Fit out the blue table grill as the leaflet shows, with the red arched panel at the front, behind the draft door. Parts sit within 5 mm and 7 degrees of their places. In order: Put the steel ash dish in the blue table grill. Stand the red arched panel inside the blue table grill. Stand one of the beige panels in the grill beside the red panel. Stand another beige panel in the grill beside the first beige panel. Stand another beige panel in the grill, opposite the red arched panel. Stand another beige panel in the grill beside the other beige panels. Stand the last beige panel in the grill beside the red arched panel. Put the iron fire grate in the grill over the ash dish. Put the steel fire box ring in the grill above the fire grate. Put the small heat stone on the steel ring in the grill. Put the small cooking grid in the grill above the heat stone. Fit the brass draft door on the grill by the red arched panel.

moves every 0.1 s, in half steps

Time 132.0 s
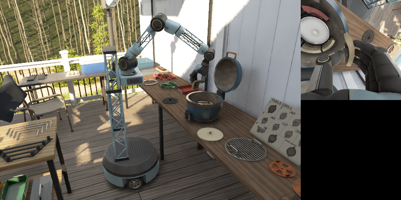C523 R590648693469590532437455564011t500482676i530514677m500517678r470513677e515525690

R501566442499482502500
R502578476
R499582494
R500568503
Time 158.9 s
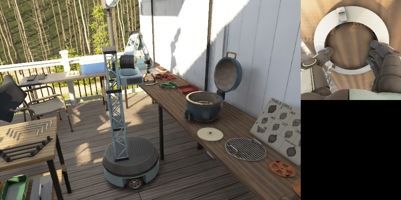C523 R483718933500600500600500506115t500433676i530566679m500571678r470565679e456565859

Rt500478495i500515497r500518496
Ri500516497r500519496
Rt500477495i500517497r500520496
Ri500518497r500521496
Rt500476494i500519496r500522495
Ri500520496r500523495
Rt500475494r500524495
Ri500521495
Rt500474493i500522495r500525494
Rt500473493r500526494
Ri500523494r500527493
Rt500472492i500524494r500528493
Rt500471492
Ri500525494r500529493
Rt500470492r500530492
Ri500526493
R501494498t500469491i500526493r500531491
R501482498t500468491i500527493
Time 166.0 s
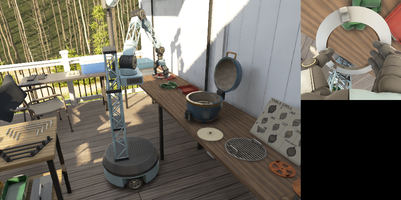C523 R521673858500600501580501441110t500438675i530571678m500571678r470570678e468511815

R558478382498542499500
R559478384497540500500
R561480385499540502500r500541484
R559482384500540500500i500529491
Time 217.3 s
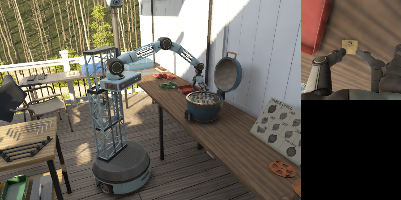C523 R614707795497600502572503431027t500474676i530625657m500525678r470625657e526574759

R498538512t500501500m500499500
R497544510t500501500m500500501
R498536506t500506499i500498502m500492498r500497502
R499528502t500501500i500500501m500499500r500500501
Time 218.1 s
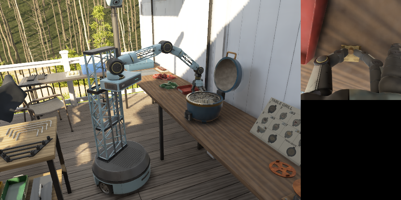C523 R614718796497600502572503431011t500481674i530617664m500516676r470620661e528582761

R498504499t500520491i500494504m500469484r500492506
R500492500t500520491i500495504m500468484r500492506
R500476500i500495503r500492505
R500452500t500518492i500493505m500472486r500492505
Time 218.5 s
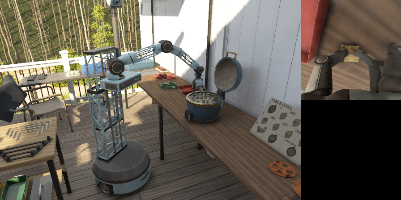C523 R614716796497600502572503431010t500482674i530611668m500515676r470611667e528580761

R498438499t500513495i500493505m500479491r500492505
R500440500t500508498i500493504m500486495r500492505
R500456500t500511497i500499500m500482493r500492505
R500476500t500514495i500502498m500478490r500491504
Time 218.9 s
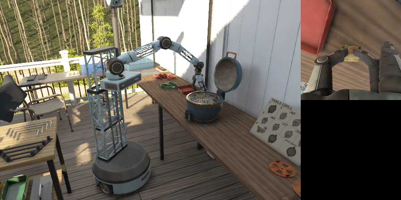C523 R614704797498600502572503431011t500481675i530600675m500516676r470601673e525572760

Rt500517493m500475488r500492504
Rt500519491m500471485
Rt500521490m500468483
R500496497
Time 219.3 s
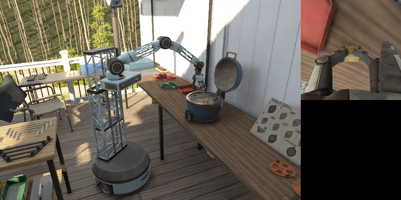C523 R614703796497600502572503431010t500482674i530601675m500515676r470594676e525572760

R500482484497510498500t500522490m500467482
R498466470492520494500
R494450449491520483500e461426517
R491444428491514473500e446402516
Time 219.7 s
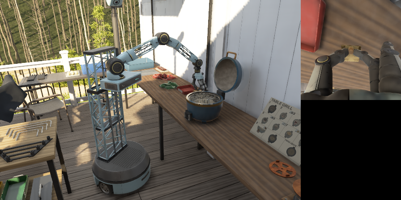C523 R614698790504600498564496424010t500482674i530601675m500515676r470594677e521563762

R484436411492510468500
R477436400492506468500
R473436396495502468500
R468436395497498469500
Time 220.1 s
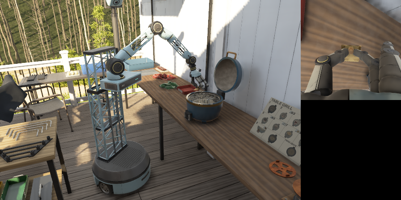C523 R609683767530595493557476421010t500482674i530601675m500515676r470594677e508540760

R464436392498496470500t500519491m500469484
R459440391501496470500t500514495i500506497m500477490r500498501
R458442392502494471500t500509497m500484494r500497501
R456444391504492473500t500512495i500505497m500480491r500499500
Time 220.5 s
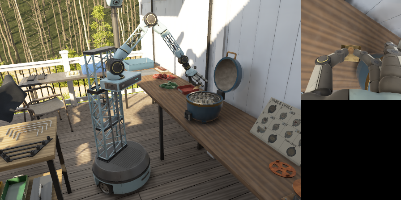C523 R601669743551586496553465423011t500482675i530605672m500516677r470592677e496521749

R455446393507492472500t500515494i500502499m500476489e462436400
R454450397510492475500t500518492m500473486r500502499e464446404
R454454404512490476500t500521490i500501499m500468483e464458420
R453460411512490479500t500522490m500466482e469468429
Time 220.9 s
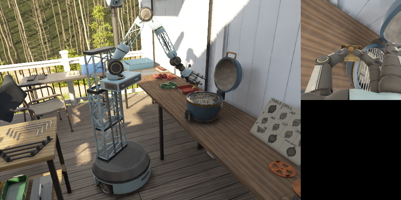C523 R592659722567574505551459424010t500482675i530606671m500515676r470593677e487510730

R455464413513490480500t500523490r500501500e475474426
R458466415515490481500i500498501e481480418
R458472418517492482500i500496502e485488419
R460474419517492482500
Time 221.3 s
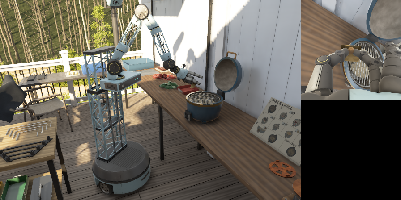C523 R582652704576563517550460423010t500483675i530604672m500515677r470594677e482505714

R458476418518492481500i500496502m500466481
R455478415519492479500i500496502
R453482414522490479500
R452488413525490479500i500496502e521528412
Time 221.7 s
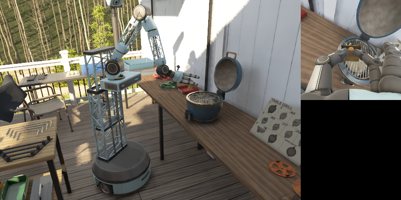C523 R573646687583548530550464421010t500483675i530600674m500515677r470594677e482506697

R450494412526492480500e531540407
R450502412530492478500e539554393
R449514410533494478500i500498501
R452526413533496478500
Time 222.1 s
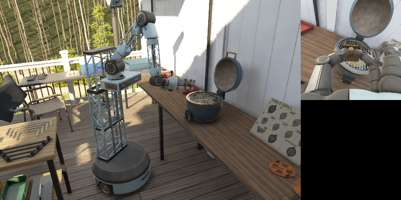C523 R561647669587527542549474417010t500483675i530598675m500515677r470594677e488516675

R459540426532498479500
R465552441531498481500
R470558448529500482500
R475566457527504486500e531618407
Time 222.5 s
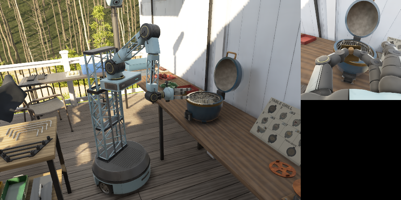C523 R554657656589506546546486413010t500483675i530597676m500515677r470594677e495537651

R481578469524506489500t500518492i500498501m500471485r500499500
R486586479522506489500t500517492m500472486
R488596483517510495500t500513495i500498501m500478490r500499500e493614413
R490604490513514503500t500509497m500485494r500499501e462600403
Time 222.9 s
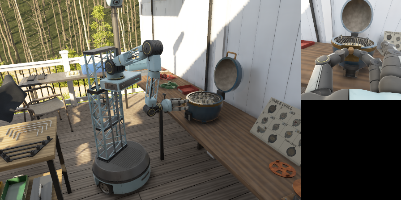C523 R551676652591494541541497409010t500482675i530595677m500516677r470593677e499563633

R509586502509512505500t500511496i500499500m500481492r500501500e469580429
R530564511t500514494m500477490
R536542516t500517492m500474487
R527528511t500519491m500470485
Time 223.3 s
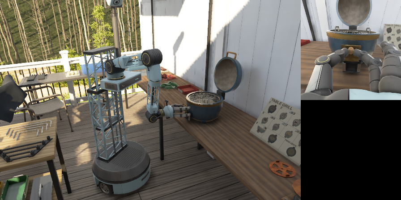C523 R556689654593494537537500407010t500482675i530594677m500516677r470593677e497577624

R512514504t500521490m500467482r500501499
Rt500521490
R502500501t500516493i500498501m500474487r500499500
Rt500510496i500496501m500483493r500496502
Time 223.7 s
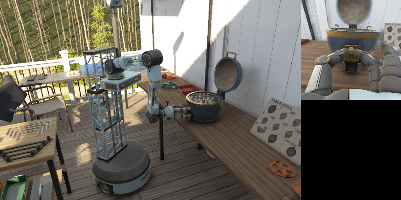C523 R557690654593495537537500407010t500482675i530594677m500516677r470593677e498579624

Rt500509497i500498501m500485494r500498501
R506502499r500501500
R511506499i500502499
R517508498
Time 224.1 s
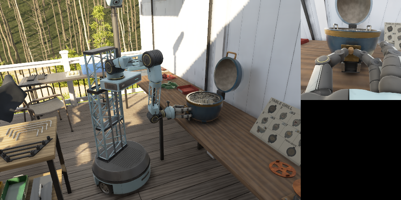C523 R559691654593495537537500407011t500482675i530593677m500516677r470593677e498579624

R517508498501502498500
R513510500
R507512501
R504512501
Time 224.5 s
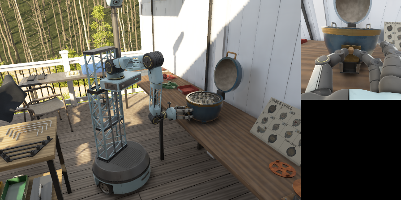C523 R561694654593494536537500407011t500482675i530593677m500516677r470593677e499582624

R502512501
R502514501
R500514500
hold
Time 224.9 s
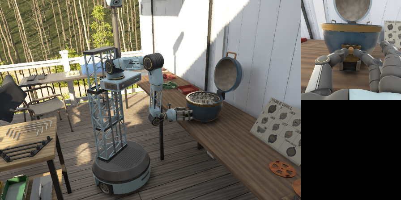C523 R561696654593494537537501407011t500482675i530593677m500516677r470593677e499585624

Ri500501500r500501499
R502500501
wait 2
Rt500511496m500483493
R500502500t500510496m500485493
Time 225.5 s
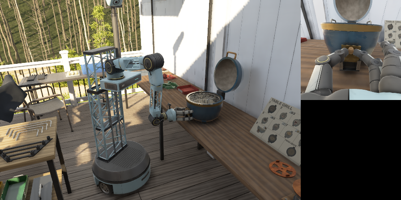C523 R562697654593494536537500407011t500482675i530594677m500516677r470594676e499585624

R501512498501496498500
R501522498502494497500
R501524498502494497500
R500522500501496498500
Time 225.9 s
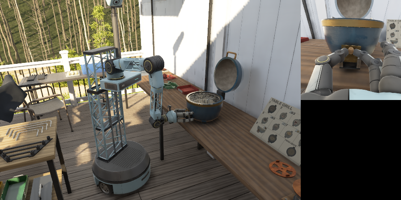C523 R562700654591493540540501408011t500481675i530594677m500516677r470594676e500590623

R500522500500498500500
R502522501500500503500
R502520501
R500514500499500502500t500506498m500491497
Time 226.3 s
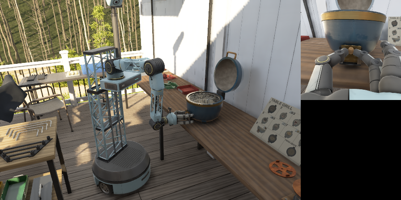C523 R562704654591493540541502409011t500481675i530594677m500516676r470594676e500594623

Rt500501500m500498500
Rt500499500m500501500
hold
Rm500502500
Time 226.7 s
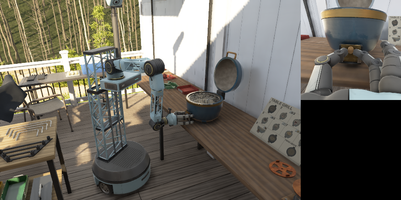C523 R562706654591494540541501409013t500479676i530594677m500516676r470594676e500595623

Rt500499499
Rt500496499m500506500
Rt500494500i500514493m500509501r500513493
Rt500493501i500519489m500511502r500517491
Rt500492501i500522486m500512503r500521488
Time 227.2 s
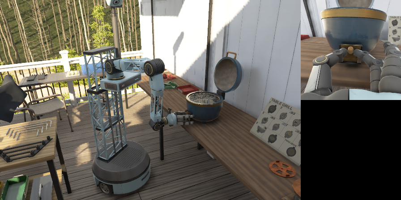C523 R561706654591494540541501409018t500477675i530605671m500518675r470604671e500595623

Ri500515489m500513503r500517488
Rt500492502i500512491m500513504r500513490
Ri500507494m500514504
Ri500505496m500511504r500505496
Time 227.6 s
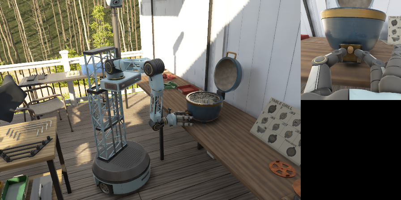C523 R561706653591494540540501408023t500475675i530624658m500521676r470622659e500595622

Rt500499501i500501499m500503502r500502499
R502500501
R490502497t500495501i500501499m500506502
R478496493499498504500t500490501m500512502
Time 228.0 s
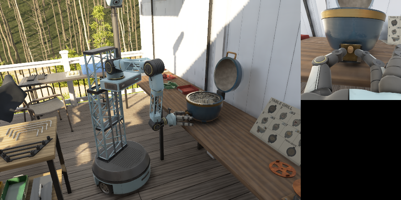C523 R560706653591494540540501409026t500474675i530624657m500523678r470623658e500595622

R470482486494498513500t500488501m500512501r500502498
R470466486490498523500t500491500m500509500r500502498e508412529
R472456490486498530500e529390564
R476450491484498533500e540380591
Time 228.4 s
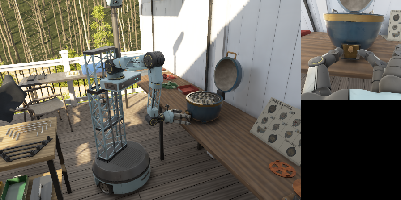C523 R554700650591510541541502409048t500463676i530624657m500535678r470623659e502579628

R477448490483498535500r500503497e541380609
R476446488484500536500e535384617
R474444487483500538500e524386624
R476448488483498535500
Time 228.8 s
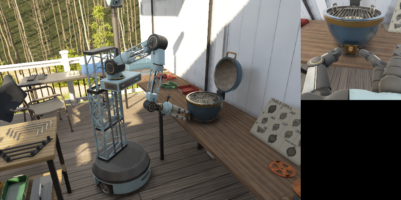C523 R548690648584538538541502409050t500462676i530624657m500535678r470622659e509554652

R483460492486498527500e480412566
R488474493491500518500e475438534
hold
hold
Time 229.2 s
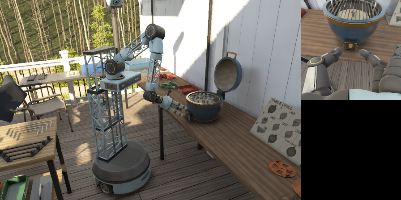C523 R545684646578552535541501409050t500462676i530624657m500535678r470622659e505540661

hold
hold
hold
hold
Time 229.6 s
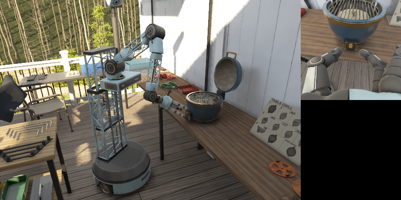C523 R545684646578552535541501409050t500462676i530624657m500535678r470622659e505540661

hold
hold
hold
hold
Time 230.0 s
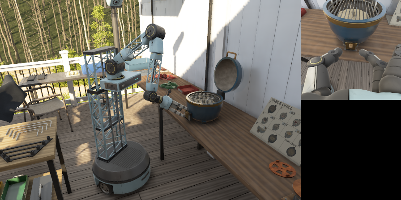C523 R545684646578552535541501409050t500462676i530624657m500535678r470622659e505540661

done
